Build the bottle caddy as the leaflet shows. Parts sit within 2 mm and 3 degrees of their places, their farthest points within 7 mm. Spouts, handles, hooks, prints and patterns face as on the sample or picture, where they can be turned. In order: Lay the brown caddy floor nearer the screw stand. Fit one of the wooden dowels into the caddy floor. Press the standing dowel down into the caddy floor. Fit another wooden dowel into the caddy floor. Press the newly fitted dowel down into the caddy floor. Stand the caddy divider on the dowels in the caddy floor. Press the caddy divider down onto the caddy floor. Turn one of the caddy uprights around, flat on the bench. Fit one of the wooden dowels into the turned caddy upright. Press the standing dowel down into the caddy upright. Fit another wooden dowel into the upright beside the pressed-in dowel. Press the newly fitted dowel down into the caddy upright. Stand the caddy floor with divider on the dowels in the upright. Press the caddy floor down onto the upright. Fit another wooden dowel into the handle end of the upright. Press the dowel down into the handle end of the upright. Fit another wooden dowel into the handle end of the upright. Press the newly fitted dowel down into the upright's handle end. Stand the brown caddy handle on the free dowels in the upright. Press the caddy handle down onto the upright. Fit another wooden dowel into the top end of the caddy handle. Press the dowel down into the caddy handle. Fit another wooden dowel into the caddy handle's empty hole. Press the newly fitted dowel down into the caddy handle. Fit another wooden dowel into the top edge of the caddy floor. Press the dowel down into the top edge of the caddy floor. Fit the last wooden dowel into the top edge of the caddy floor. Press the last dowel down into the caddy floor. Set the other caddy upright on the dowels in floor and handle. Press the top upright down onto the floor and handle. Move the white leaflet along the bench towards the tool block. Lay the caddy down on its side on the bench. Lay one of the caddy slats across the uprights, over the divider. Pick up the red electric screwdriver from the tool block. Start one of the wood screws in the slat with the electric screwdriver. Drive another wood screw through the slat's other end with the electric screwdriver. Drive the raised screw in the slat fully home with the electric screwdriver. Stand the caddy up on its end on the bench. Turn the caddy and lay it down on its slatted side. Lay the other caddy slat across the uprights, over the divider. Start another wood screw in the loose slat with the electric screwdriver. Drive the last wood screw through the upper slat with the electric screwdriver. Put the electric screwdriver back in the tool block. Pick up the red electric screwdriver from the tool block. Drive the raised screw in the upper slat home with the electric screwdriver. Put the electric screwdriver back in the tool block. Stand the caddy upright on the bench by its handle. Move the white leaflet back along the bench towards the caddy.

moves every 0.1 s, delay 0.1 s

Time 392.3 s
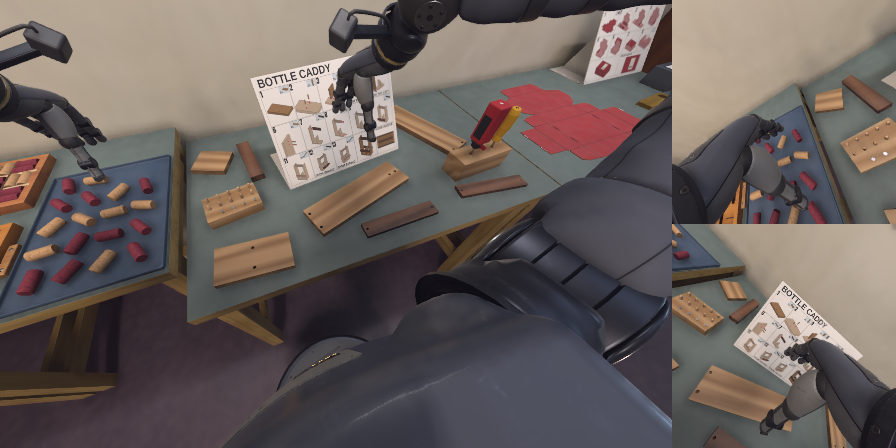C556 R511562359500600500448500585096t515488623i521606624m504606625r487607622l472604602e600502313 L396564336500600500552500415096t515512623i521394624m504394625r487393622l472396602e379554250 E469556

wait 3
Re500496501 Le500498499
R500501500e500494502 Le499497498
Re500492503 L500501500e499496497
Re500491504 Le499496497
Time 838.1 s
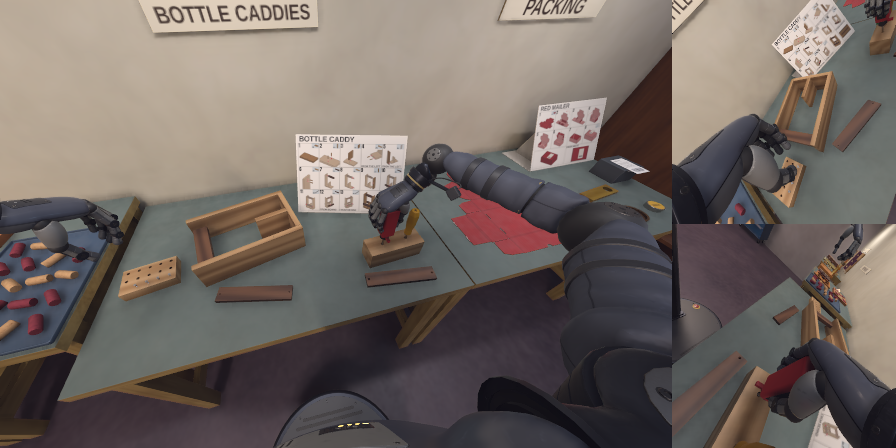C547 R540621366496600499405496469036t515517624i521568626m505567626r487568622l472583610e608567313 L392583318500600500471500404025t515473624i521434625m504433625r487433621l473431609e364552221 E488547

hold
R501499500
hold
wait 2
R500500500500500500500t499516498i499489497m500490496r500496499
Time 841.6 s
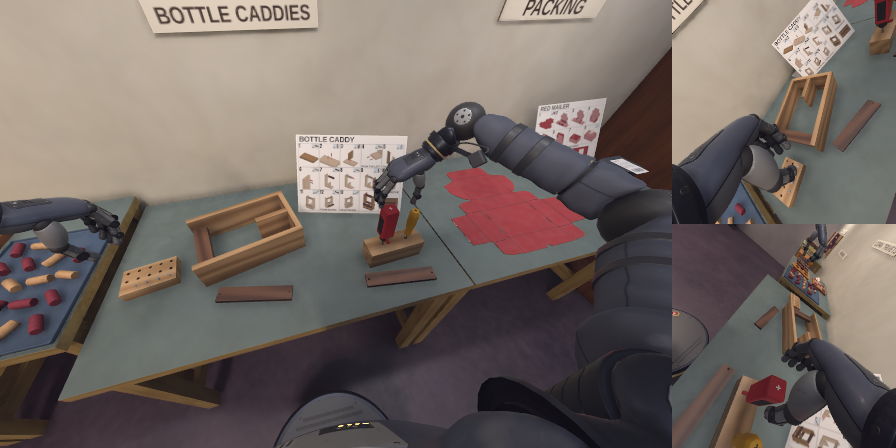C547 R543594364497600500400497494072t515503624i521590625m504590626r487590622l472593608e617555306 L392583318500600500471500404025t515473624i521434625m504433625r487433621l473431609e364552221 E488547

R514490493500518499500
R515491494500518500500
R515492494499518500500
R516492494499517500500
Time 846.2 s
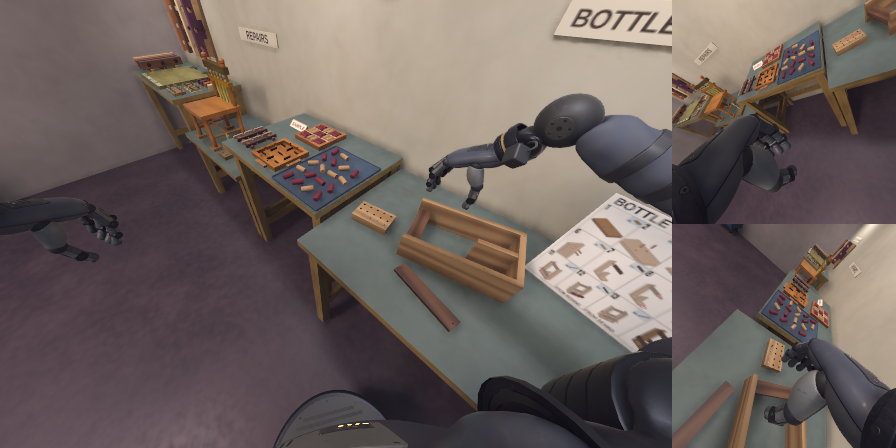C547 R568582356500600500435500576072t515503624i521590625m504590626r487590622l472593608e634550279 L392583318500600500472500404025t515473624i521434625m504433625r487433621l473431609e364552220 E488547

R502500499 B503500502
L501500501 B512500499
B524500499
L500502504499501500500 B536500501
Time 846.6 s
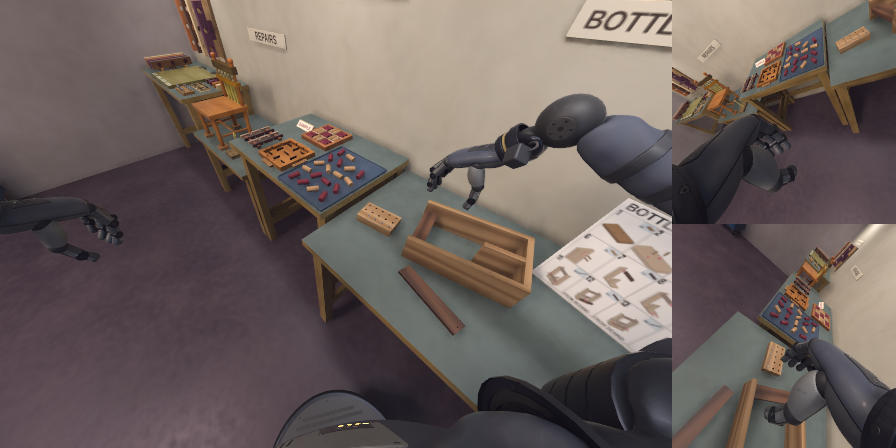C547 R568582356500600500435500576072t515503624i521590625m504590626r487590622l472593608e633551281 L392582319500600501472501404025t515473624i521434625m504433625r487433621l473431609e363553224 E488547

B546500501
B554500501
L499500502 B560500501
B564500501
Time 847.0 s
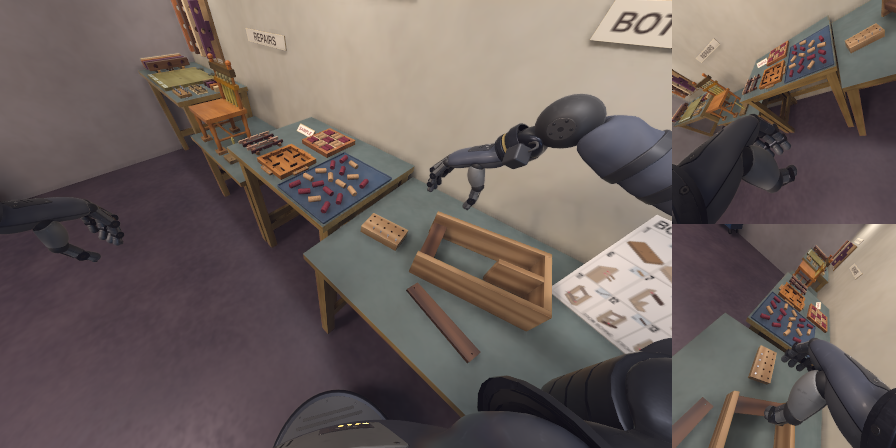C547 R568582356500600500435500576072t515503624i521590625m504590626r487590622l472593608e633550282 L392583318500600500471500404025t515473624i521434625m504433625r487433621l473431609e363552225 E488547

B566500501
B566500500
B564500500
B559500500
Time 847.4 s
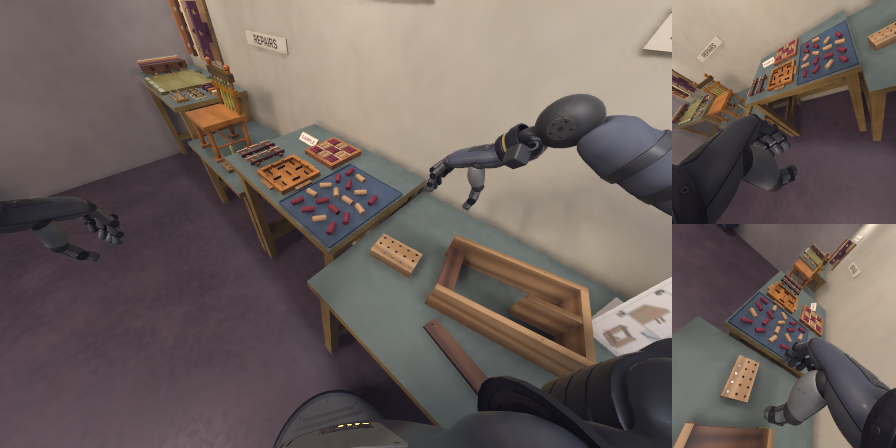C547 R568582356500600500435500576072t515503624i521590625m504590626r487590622l472593608e633550281 L392583318500600500471500404025t515473624i521434625m504433625r487433621l473431609e363552224 E488547

B552500500
B543500500
B533500500
B521500500
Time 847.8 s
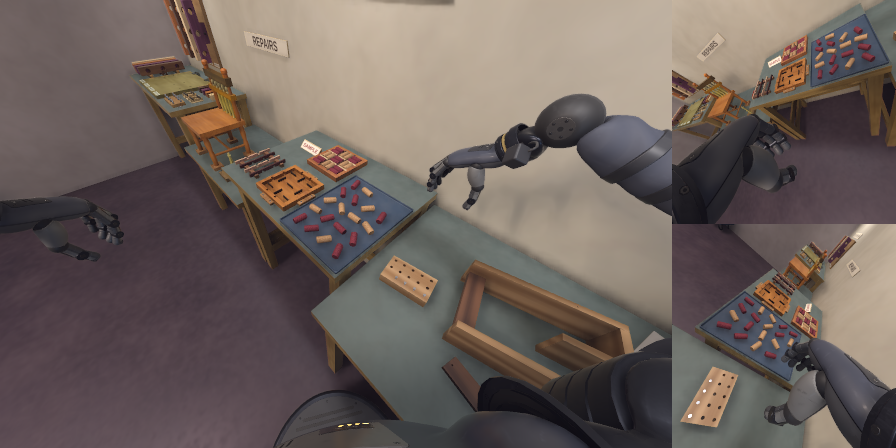C547 R568583355500600500435500576072t515503624i521590625m504590626r487590622l472593608e634550279 L392583318500600499471499404025t515473624i521434625m504433625r487433621l473431609e364552222 E488547

hold
B501500496
B499500488
B500500478
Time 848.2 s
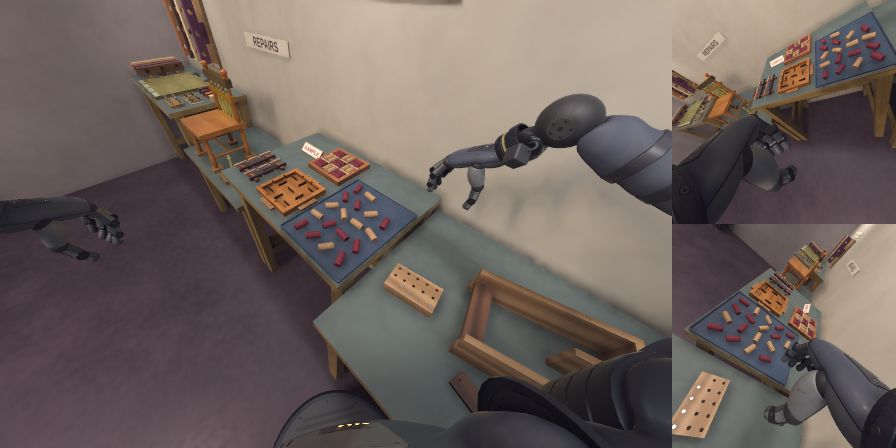C547 R568582356500600500435500576072t515503624i521590625m504590626r487590622l472593608e635550278 L392583319500600500471500404025t515473624i521434625m504433625r487433621l473431609e364552222 E488547

L501501502 B500500469
L501501503 B501500462
R501500500 B500500455
L501499499 B500500448
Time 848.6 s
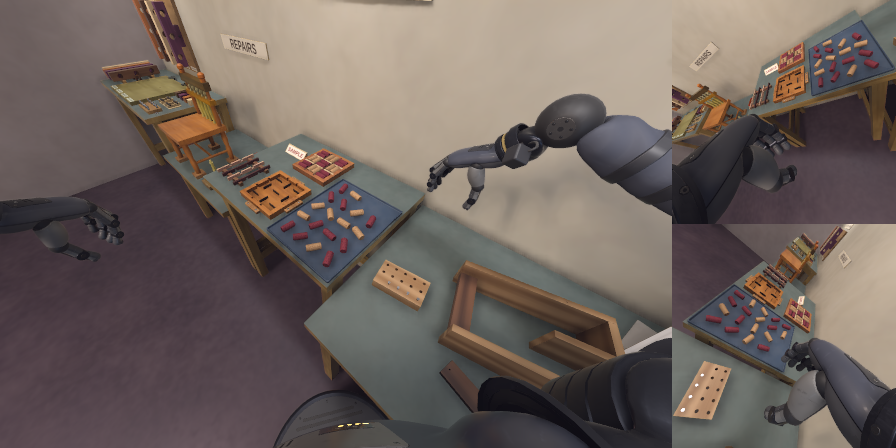C547 R568582355500600500435500576072t515503624i521590625m504590626r487590622l472593608e635550275 L392583318500600500471500404025t515473624i521434625m504433625r487433621l473431609e364552224 E488547

R501499498 L501499499 B500500442
R501500499 B500500436
R501501501 B500500431
L501500501 B500500426
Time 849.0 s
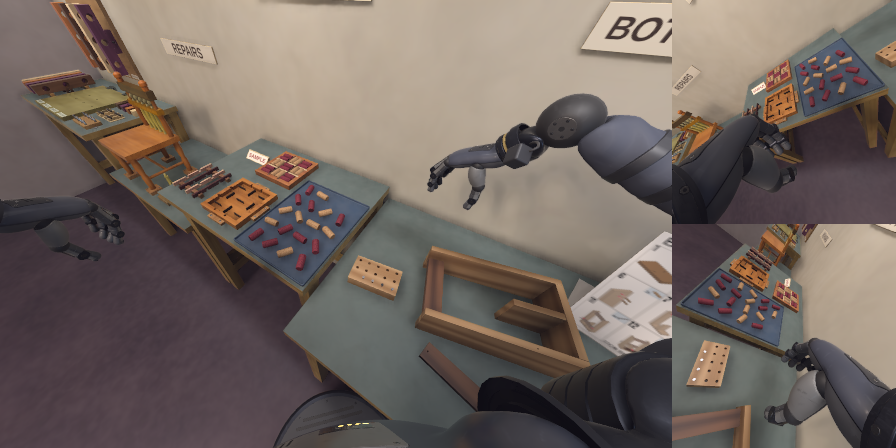C547 R568582355500600500435500576072t515503624i521590625m504590626r487590622l472593608e636550274 L393583319500600500471500404025t515473624i521434625m504433625r487433621l473431609e364553226 E488547

B500500422
B500500419
B500500417
L500500500 B500500416
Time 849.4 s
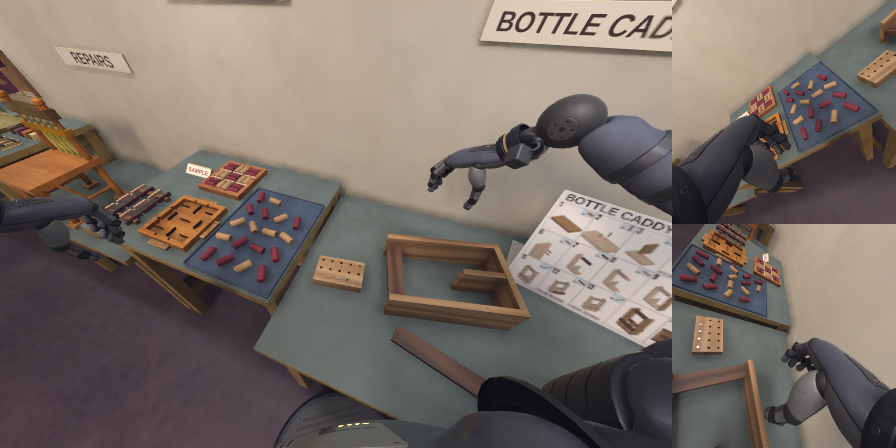C547 R568582355500600500435500576072t515503624i521590625m504590626r487590622l472593608e636550274 L393583319500600500471500404025t515473624i521434625m504433625r487433621l473431609e364553226 E488547

B500500416
B500500417
B500500418
B500500421
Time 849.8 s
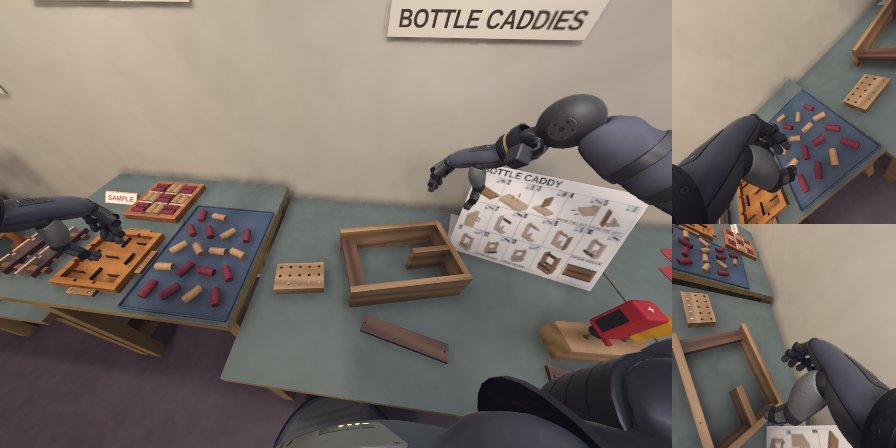C547 R568582355500600500435500576072t515503624i521590625m504590626r487590622l472593608e636550274 L393583319500600500471500404025t515473624i521434625m504433625r487433621l473431609e364553226 E488547

B500500424
B500500429
B500500434
B499500440
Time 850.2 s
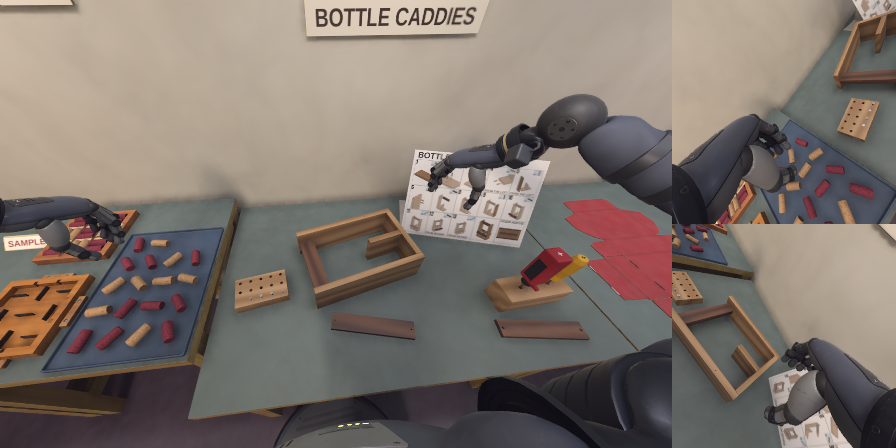C547 R568582355500600500435500576072t515503624i521590625m504590626r487590622l472593608e635550275 L393583319500600500471500404025t515473624i521434625m504433625r487433621l473431609e364553225 E488547

B499500446
L499500499 B500500453
B501500461
L499500500 B500500469
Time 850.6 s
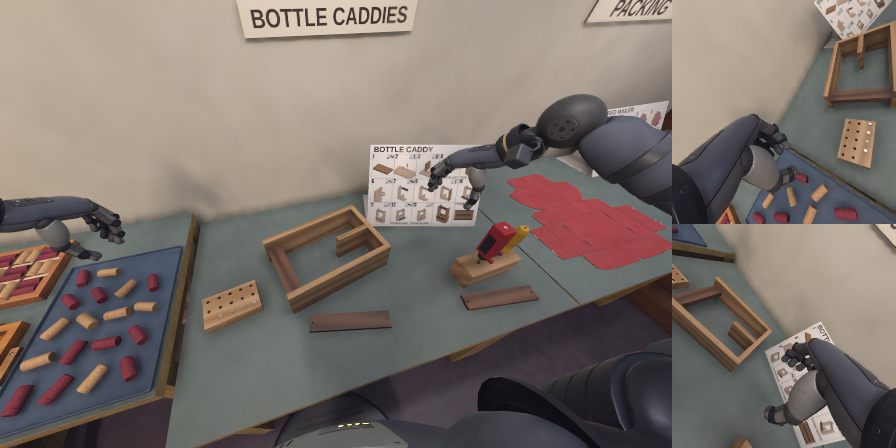C547 R568582356500600500435500576072t515503624i521590625m504590626r487590622l472593608e635550276 L392583319500600500471500404025t515473624i521434625m504433625r487433621l473431609e363553224 E488547

R498500501 L499500500 B500500477
B500500486
L499500498
R499500500
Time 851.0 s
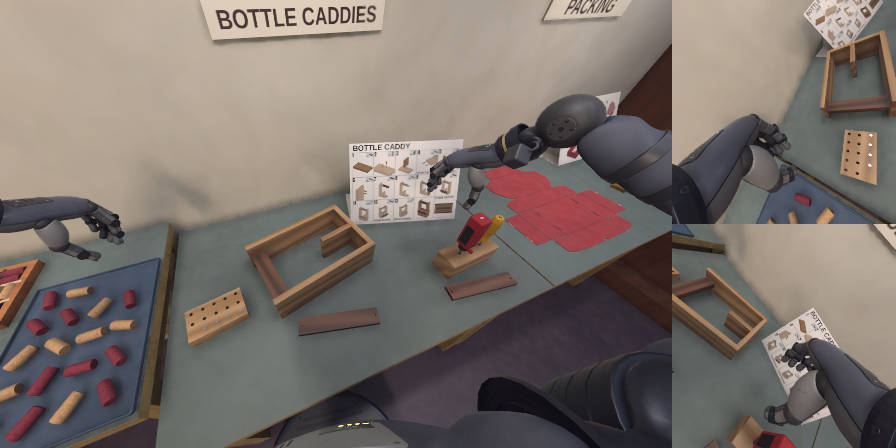C547 R568582356500600500435500576072t515503624i521590625m504590626r487590622l472593608e634550278 L392583319500600500471500404025t515473624i521434625m504433625r487433621l473431609e363553222 E488547

hold
hold
hold
hold
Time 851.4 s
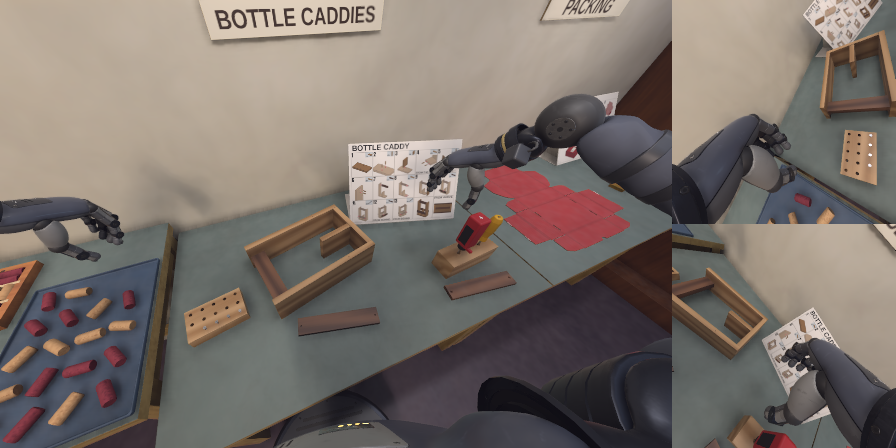C547 R568582356500600500435500576072t515503624i521590625m504590626r487590622l472593608e634551278 L392583319500600500471500404025t515473624i521434625m504433625r487433621l473431609e364553221 E488547

R497503498499501500500t500506501i500495500m500495500r500496499l500496501
R492507495498502500500
R485514491496503499500t500505500i500495500m500495500r500496500l500495501
R478520487494505499500t500504500i500499500m500500499r500498500
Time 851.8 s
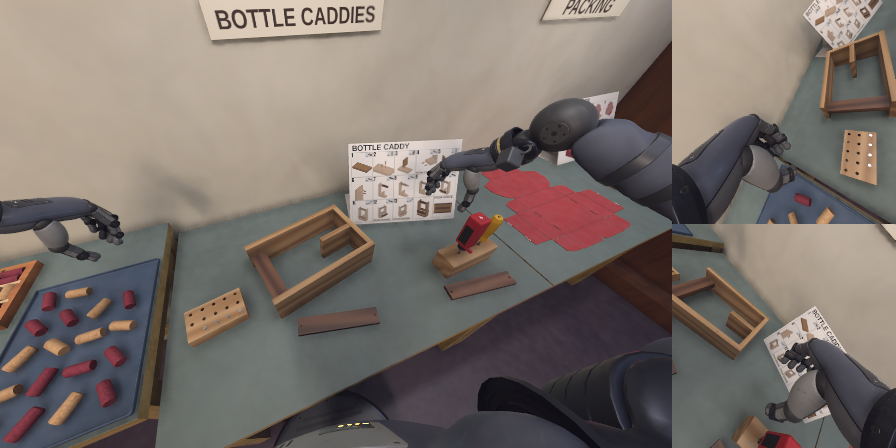C547 R565586354500600497437503577062t515508625i521586625m504585626r487586621l472588609e634551279 L392583319500600500471500404025t515473624i521434625m504433625r487433621l473431609e364553221 E488547

R472525484493506499500t501513499i500494500m500497499
R468529482493507498500t500502500i500498500m500499500
R466531480494508498500t500497500i499500500
R465531479495508498500i500502500
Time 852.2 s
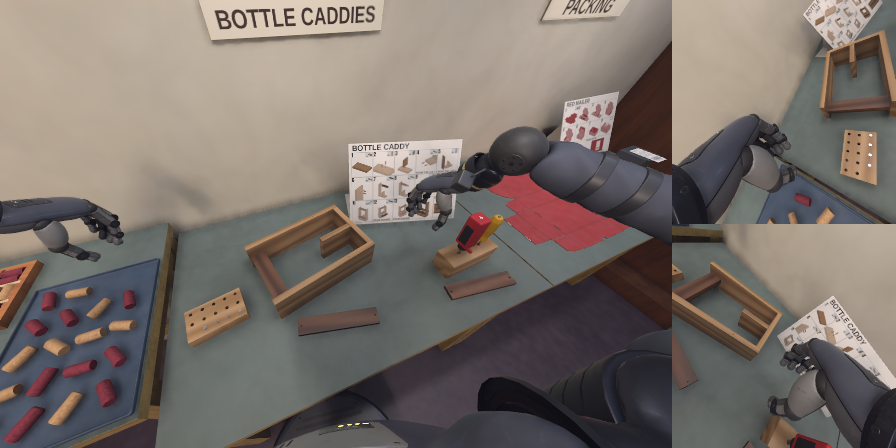C547 R552598346502599487445512583055t515513625i521583625m504584625r487585621l472586609e631553287 L392583319500600500471500404025t515473624i521434625m504433625r487433621l473431609e364553221 E488547

R466531479496508498500
R466531479497508498500
R466531479498508499500e482511527
R466531479499508499500
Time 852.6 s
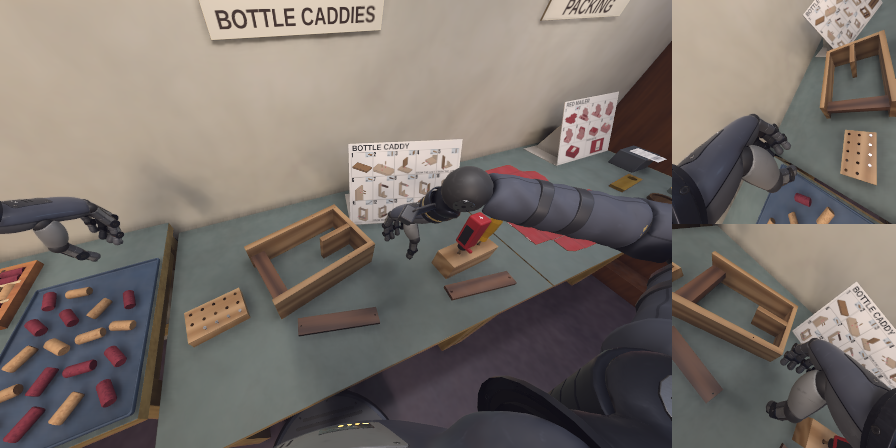C547 R537611336503598482455518588059t515510625i521584625m504584625r487585621l472586609e624558298 L392583319500600500471500404025t515473624i521434625m504433625r487433621l473431609e364552221 E488547

R466531478501508499500
R466531478502507500500
R466531478503507501500
R466531478504508501500
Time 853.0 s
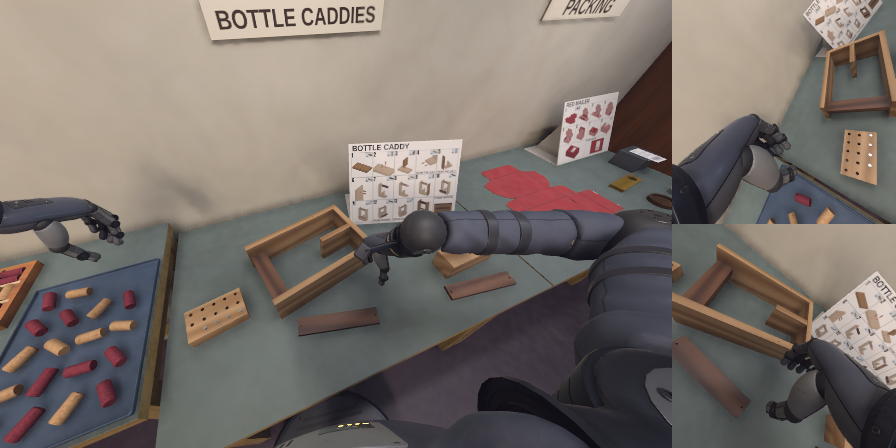C547 R522625327501599484465516592060t515510625i521584625m504584625r487585621l472586609e612568310 L392583319500600500471500404025t515473624i521434625m504433625r487433621l473431609e364553221 E488547

R466530478504508502500e461533521
R467530478505508503500e460535516
R467531478506508503500e458539510
R467531478507508503500e457541505
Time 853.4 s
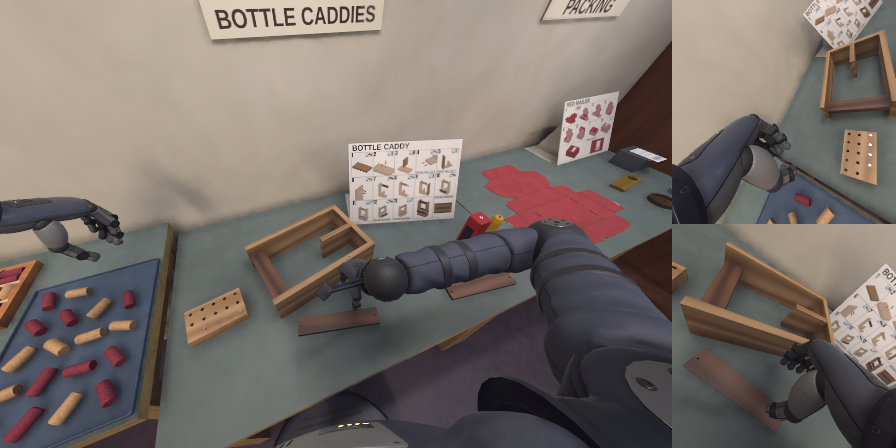C547 R508638318496600491476508597060t515510625i521584625m504584625r487585621l472586609e595583317 L392583318500600500471500404025t515473624i521434625m504433625r487433621l473431609e364552221 E488547

R471527480506507503500e461536500
R476522483505506503500e468530496
R483516488504504503500e478520496
R490510493503502502500e487512497
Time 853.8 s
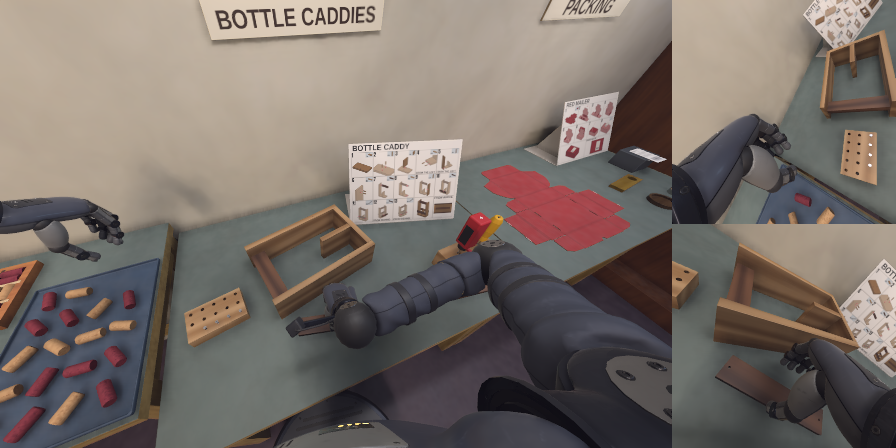C547 R497648311492600499485499599060t515510625i521584625m504584625r487585621l472586609e581596316 L392583319500600500471500404025t515473624i521434625m504433625r487433621l473431609e364553221 E488547

R496504497
hold
R500500500
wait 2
R501503500
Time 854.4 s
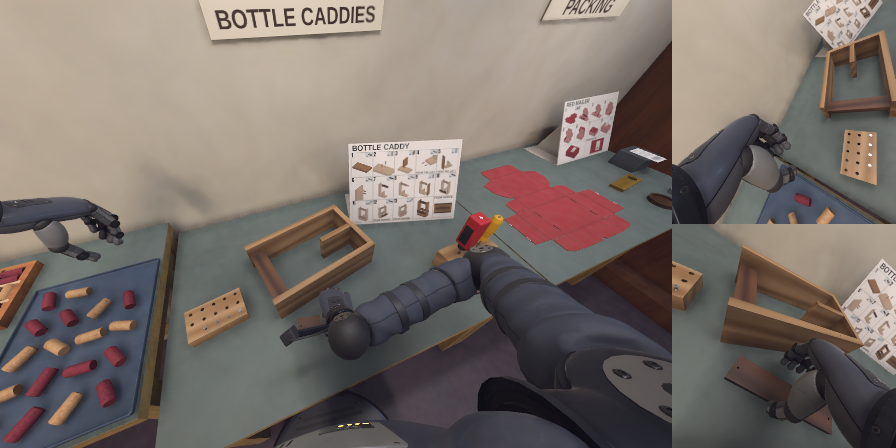C547 R496649310491600501485498599060t515510625i521584625m504584625r487585621l472586609e579598315 L392583319500600500471500404025t515473624i521434625m504433625r487433621l473431609e364553221 E488547

R502507500
R502511499
R501513499
R501514500
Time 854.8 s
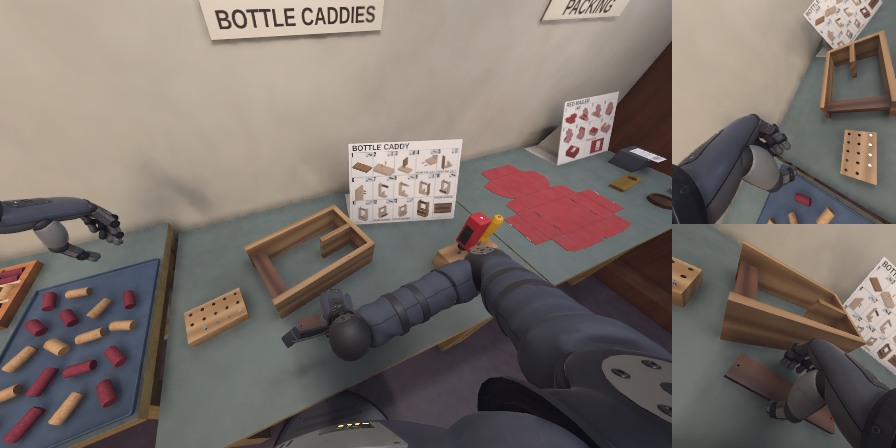C547 R496652310491600500485498599060t515510625i521584625m504584625r487585621l472586609e580599314 L392583319500600500471500404025t515473624i521434625m504433625r487433621l473431609e364553221 E488547

R501513500
R500510500
R500506500
R500503500
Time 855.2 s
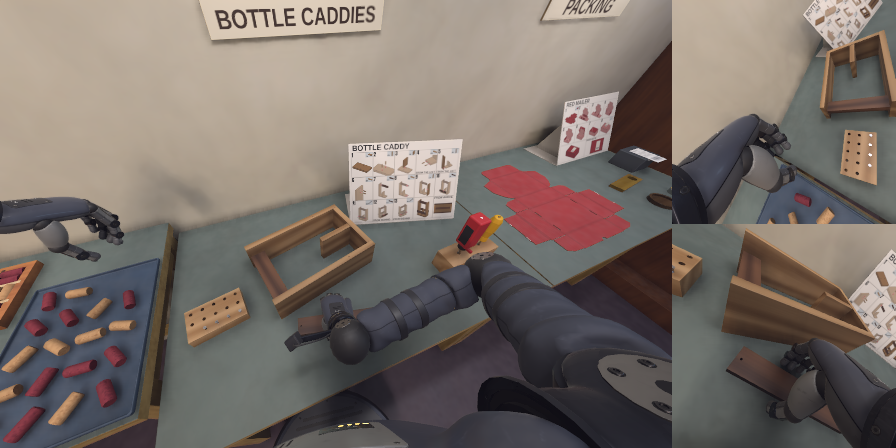C547 R496657310491600500485498599060t515510625i521584625m504584625r487585621l472586609e580601313 L392583319500600500471500404025t515473624i521434625m504433625r487433621l473431609e364553221 E488547

hold
hold
Rt500504500i500496500m500496500r500496500l500497500
Rt500512500i500488500m500488500r500488500l500489500
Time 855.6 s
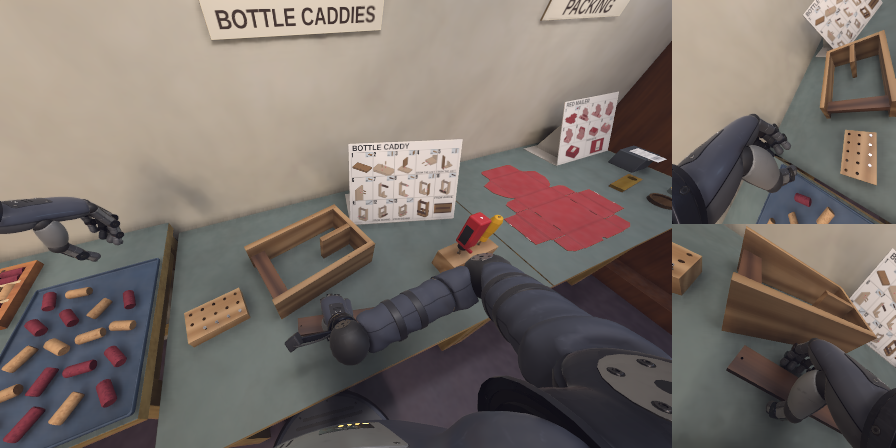C547 R496657310491600501485498599058t515510625i521583625m504583625r487585621l472586609e580601313 L392583319500600500471500404025t515473624i521434625m504433625r487433621l473431609e364553221 E488547

Ri500488500m500488500r500488500l500489500
Rt500511500i500488500m500488500r500488500l500490500
Rt500500499i500499500m500500499r500494500l500494500
Rt500508498i500498499m500500499r501500500
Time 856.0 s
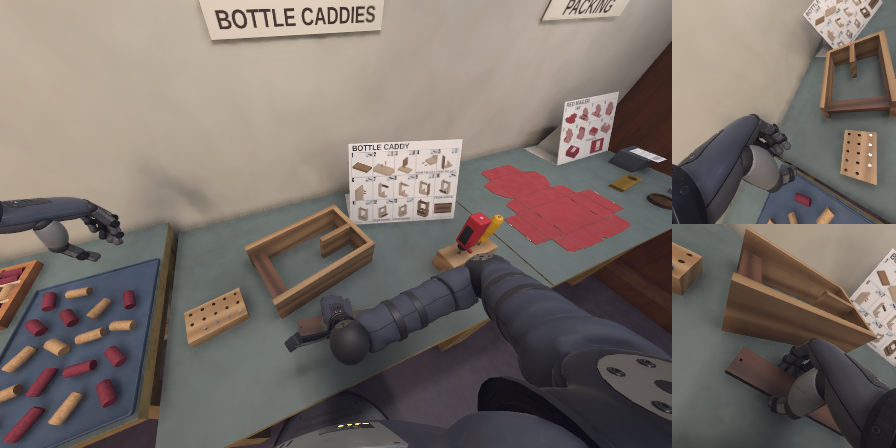C547 R496657310491600501485498599042t515516625i521573626m504573626r487572622l472573610e580601313 L392583319500600500471500404025t515473624i521434625m504433625r487433621l473431609e364553221 E488547

Rt501517496i499495498m500499498r501499500
Rt501521496i499492498m500496499
Rt500518497i500491498m500495499
Rt500518497i500489498m500493499r500497499l501499500
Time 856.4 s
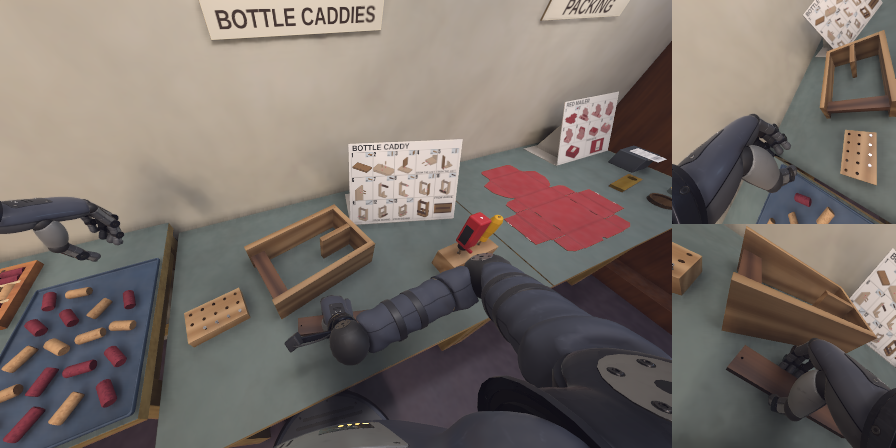C547 R496657310491600501485498599040t516519624i521574625m504574625r488574622l472571610e580601313 L392583319500600500471500404025t515473624i521434625m504433625r487433621l473431609e364553221 E488547

hold
hold
Rt500519496
L501500500t500504500i500495500m500496500r500495500l500496500
R500497500 L504499503501501499500t500513500i500487500m500487500r500488500l500487500
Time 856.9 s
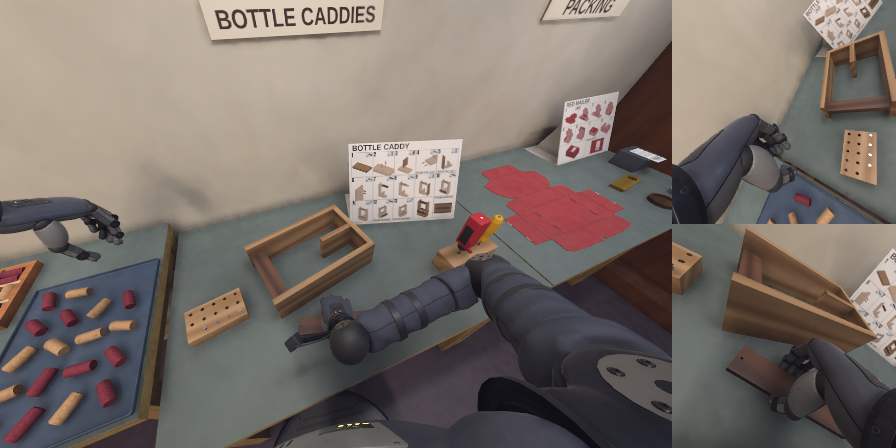C547 R496657310491600501485498599040t516518624i521573625m504573625r487573622l473570610e580601313 L392583319500600500471500404026t515474624i521433625m504433625r487432621l473430609e364553221 E488547

R500494500 L509499507502503497500t500521500i500479500m500481500r501485501l500480500
R501488501e500493505 L517498513503505495500i500483500m500483500r501486501
R501482501499500501500e501491507 L526498518505508493500r500488500
R500475501496500502500e505489507 L533497524507510491500t500504500l500498499
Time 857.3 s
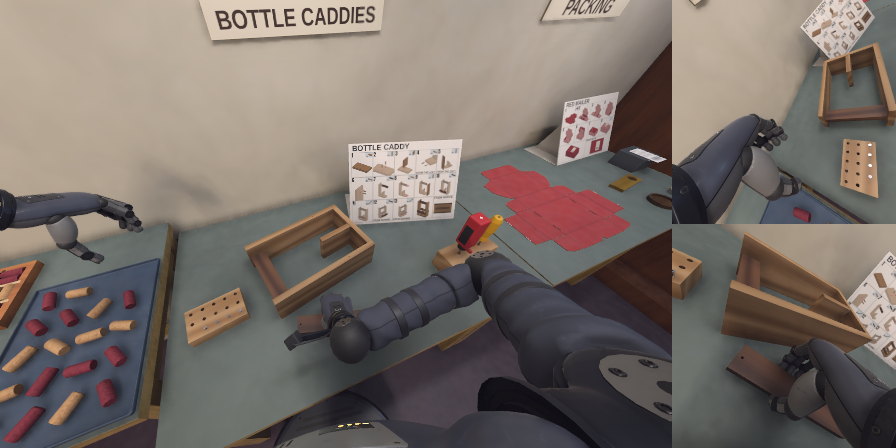C547 R496653310490600500485499599040t516518624i521573625m504573625r487573622l473570610e580598314 L400582324507600504464507407066t515494624i521412626m504413626r488414622l472410609e364554226 E488547

R500471502493500504500e509487506 L537497527508511491500
R500468503490500506500e515483505 L539497528509511491500m500499500
R500468504487501508500e519481504 L539498528510511490500
R499468506485501509500 L538498527512511491500
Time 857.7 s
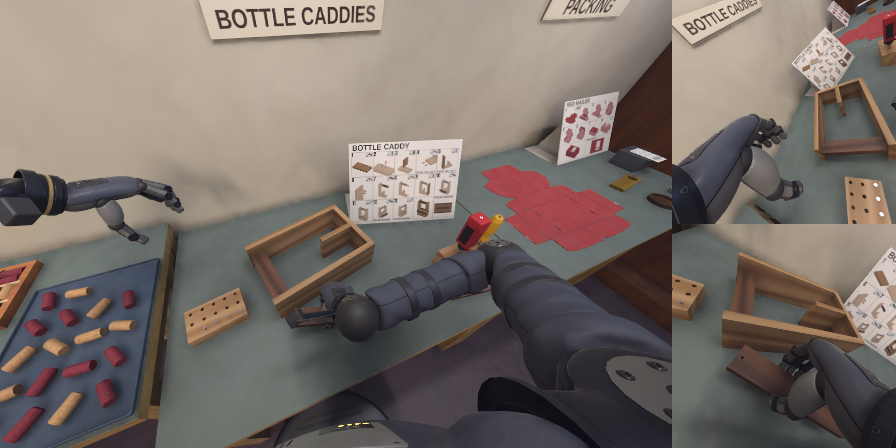C547 R496640311482597486486511598040t516518624i521573625m504573625r487573622l473570610e586592316 L416581336522596514451524416069t515495624i521412626m504411625r487411622l473413610e365560238 E488547

R498469507484501509500 L536498525512511491500
R497470509483501509500 L532499522512510491500
R496472511484502508500t499519496 L528500520512510491500
R494475513484502508500 L524500516512510491500
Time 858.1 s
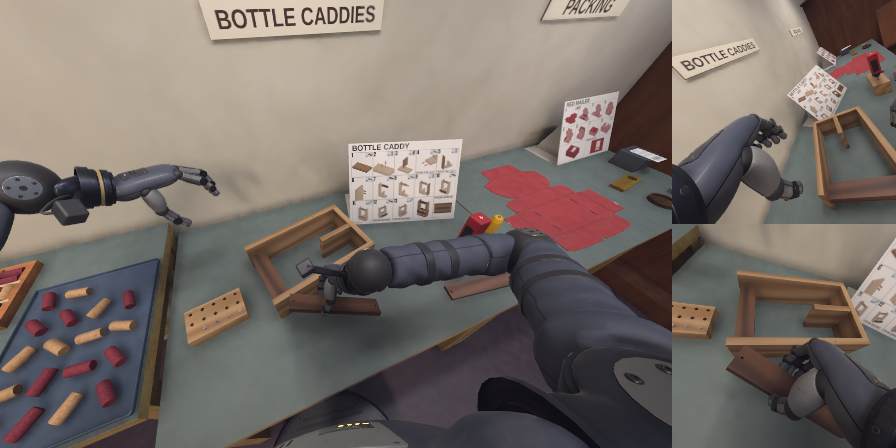C547 R494627314469588464485532593040t516518624i521573625m504573625r487573622l473570610e593584317 L431580346537589526443544430069t515495624i521412626m504411625r487410622l473413610e368567248 E488547

R493477514484503508500 L520500512511511491500
R492479516484503508500 L515501508511511490500
R491482517484504508500 L512502505510510489500
R490485519483505508500e499494503 L508502502510510489500
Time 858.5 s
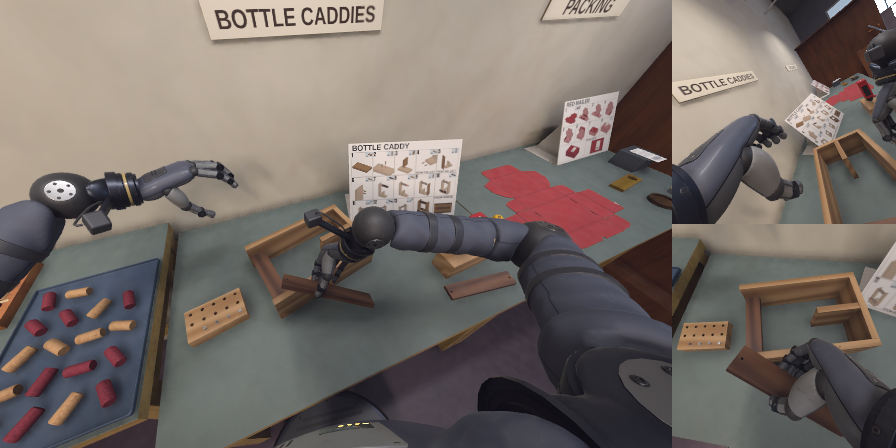C547 R490617320457573447484552584040t515519624i521573625m504574625r487574622l473570610e595581317 L439580351554578532442562448069t515495624i521412626m504411625r487410622l473413610e372577252 E488547

R489487521484505508500e496498503 L506502501511510490500
R488488522484505508500e493502503 L505504500511511491500
R488489522484506508500 L505504499511511491500
R488490523485506508500 L505504499512510491500
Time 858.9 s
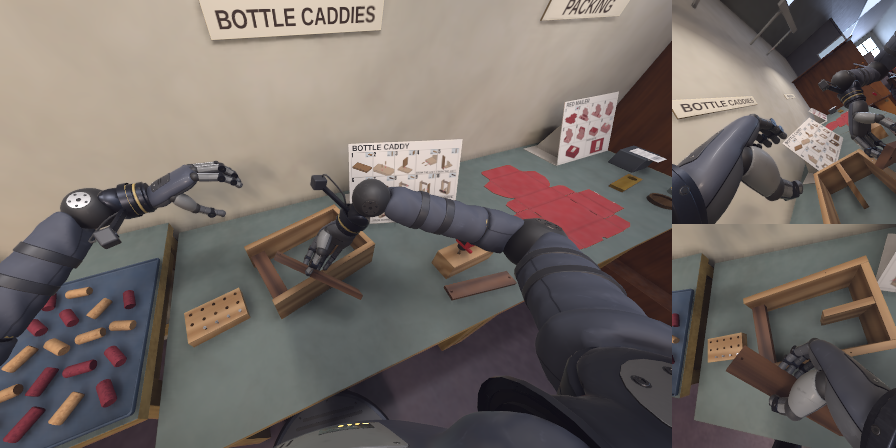C547 R485611329445553435483569571040t515519624i521573625m504574625r487574622l473570610e592581319 L442581351570563534445577468069t515495624i521412626m504411625r487410622l473413610e378589255 E488547

R488491523485507507500 L504504499512510492500e516519509
R487491522485507507500 L503504499511509494500e514514510
R487491522485507508500 L503503499510508495500
R486491521485507508500 L503503499507506496500
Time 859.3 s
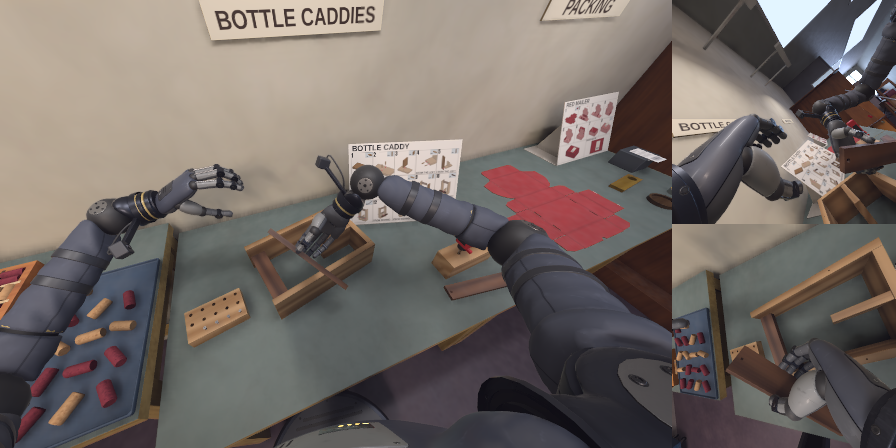C547 R479606338434531432481581555040t515519624i521573625m504574625r487574622l473570610e587584320 L443582350580550533451586489069t515495624i521412626m504411625r487410622l473413610e384596259 E488547

R486491521485507507500 L502501499504504498500
R487492521485508507500 Le505505503
R487492520485508508500 L500500500
R486491520485507508500
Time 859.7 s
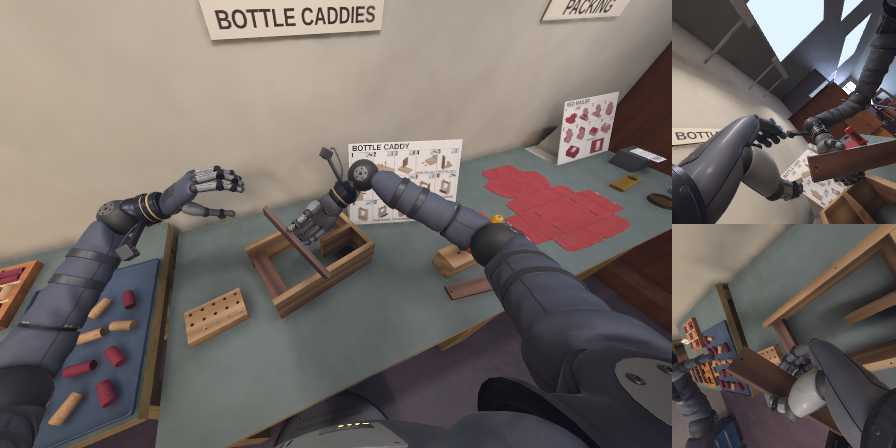C547 R473602348424507435476589538040t515519624i521573625m504574625r487574622l473570610e580588321 L444582350582547532452588494069t515495624i521412626m504411625r487410622l473413610e387598261 E488547

R485491521486507508500
R485492521485507507500
R484492520485507507500
R484491520485507508500
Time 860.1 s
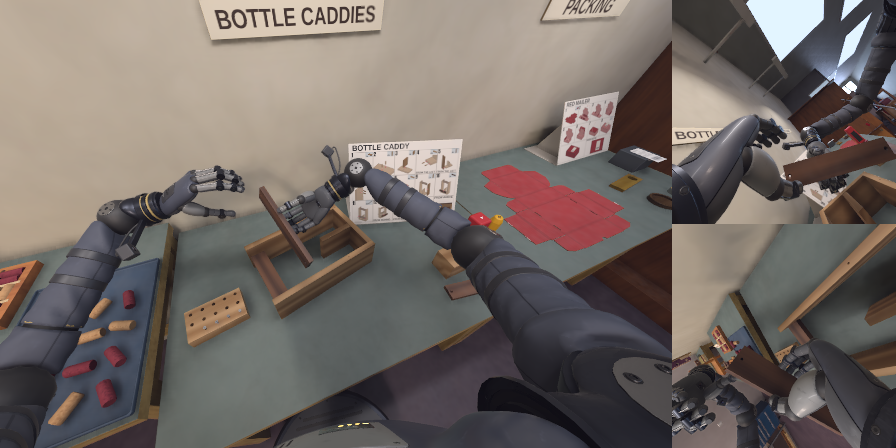C547 R466597357419485444469593521040t515519624i521573625m504574625r487574622l473570610e571590322 L444582350582547532452587494069t515495624i521412626m504411625r487410622l473413610e387598261 E488547

R484491520485507508500
R484492520484507508500
R484491520485506508500t501518497m500494498
R485493518487505507500
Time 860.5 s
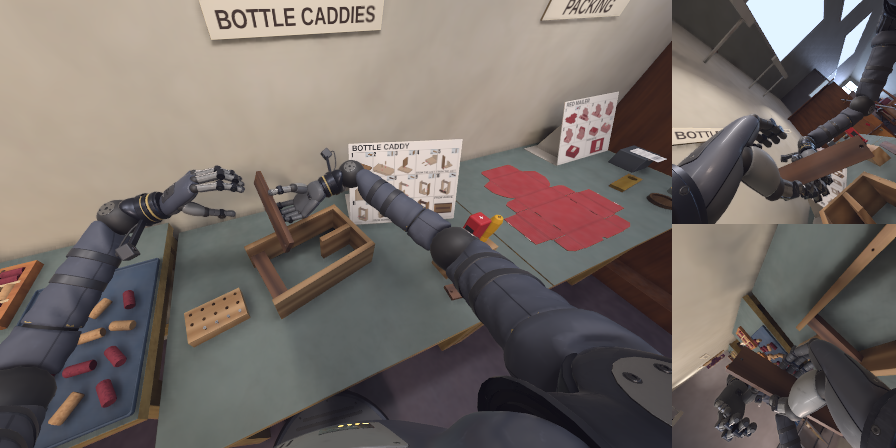C547 R459593366417464457459591503040t515519624i521573625m504574625r487574622l473570610e560592323 L444582350582547532452587494069t515495624i521412626m504411625r487410622l473413610e387598261 E488547

R487493515489505506500
R491495511491504504500
R495496507495503503500
R498498503498501501500
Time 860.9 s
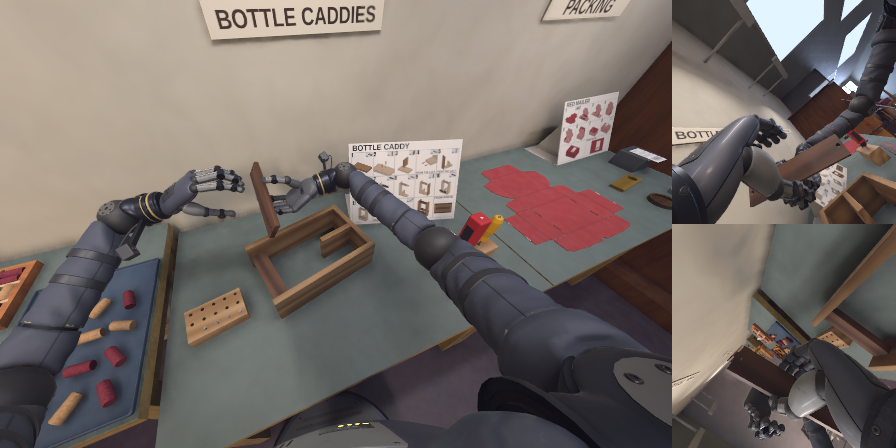C547 R455590372418453467452588494040t515518624i521573625m504573625r487574622l473570610e554592323 L444582350582547532452587494069t515495624i521412626m504411625r487410622l473413610e387598261 E488547

hold
hold
hold
L503501501
L506503502
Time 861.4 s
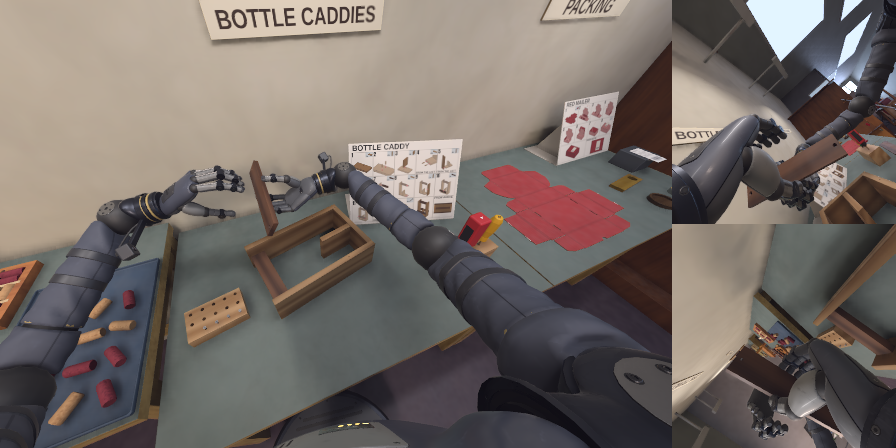C547 R454590372418453467453588494040t515518624i521573625m504573625r487574622l473570610e554591323 L444583351582547532452587494069t515495624i521412626m504411625r487410622l473413610e387598261 E488547

L511505503
L514507504
L515507505
L514507505
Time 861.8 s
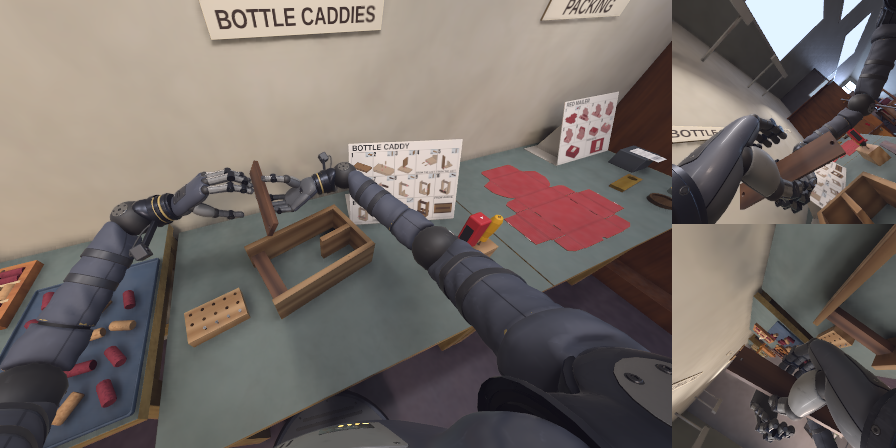C547 R454590372418453467453588494040t515518624i521573625m504573625r487574622l473570610e554591323 L450585352582547532452587494069t515495624i521412626m504411625r487410622l473413610e390600263 E488547

L513507505
L511507505
Rt502519496i500491498r500498499 L511506504499499500500
L510505504
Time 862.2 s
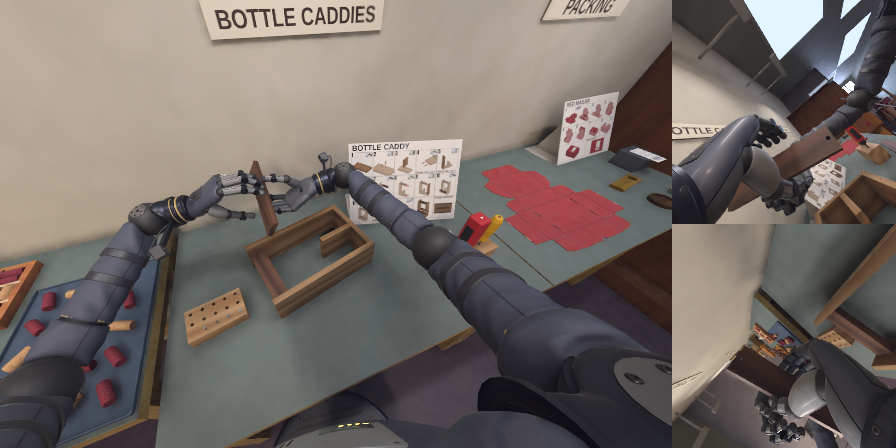C547 R454590372418453467453588494040t515518624i521573625m504573625r487574621l473570610e554591323 L455588354582548532452587493069t515495624i521412626m504411625r487410622l473413610e393602264 E488547

L509504502500500500500
L506503502e502500503
L503502501e500499501
Le499499500
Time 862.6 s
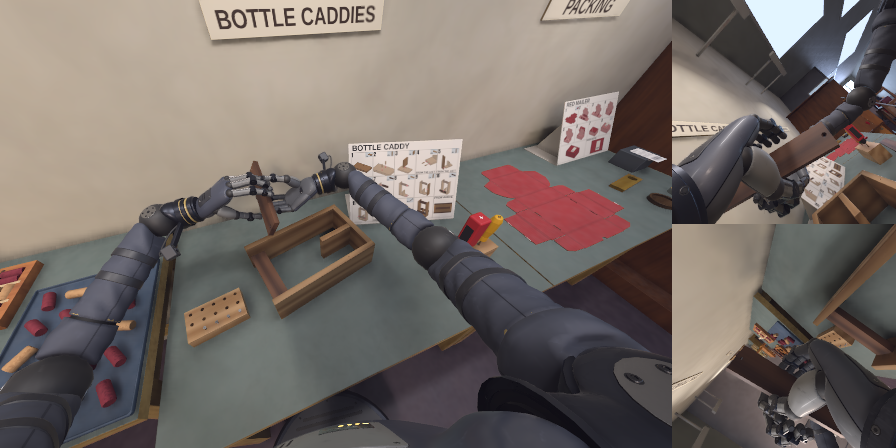C547 R454590372418453467453588494040t516519624i521574625m504574625r487574621l473570610e553591323 L457590355582548532452587493069t515495624i521412626m504411625r487410622l473413610e394603265 E488547

hold
hold
Lt500495500i500504500m500504500r500504500l500501499
Lt500487500i500511500m500512500r500512500l500509499
Li500511500m500512500r500512500
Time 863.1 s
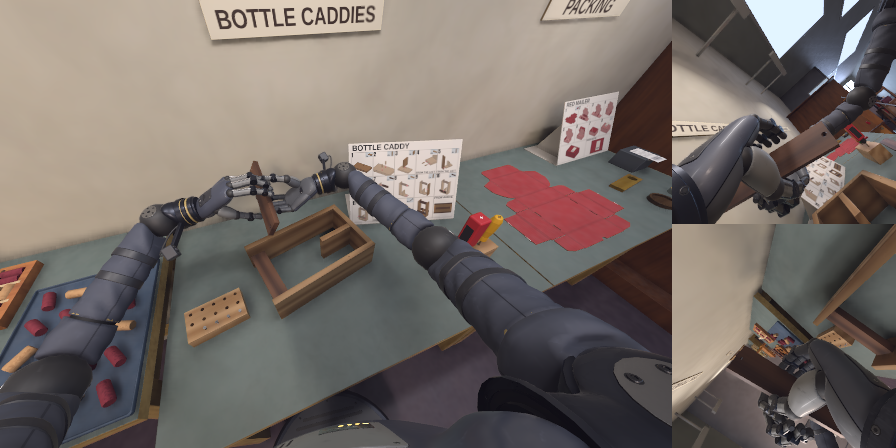C547 R454590372418453467453588494040t516519624i521574625m504574625r487574621l473570610e554591323 L457590355582548532452587493064t515493624i521414626m504413625r487413622l473415610e394603265 E488547

Rt500518496m500493498r500499500 Lt500488500i500511500m500512500r500512500
Lt500490500i500512500m500512500r500512500l499508499
L500500500t500491500i500506500m500506500r500505500l499505500
Lt501497499i500501499m500500499r500501500l500505500
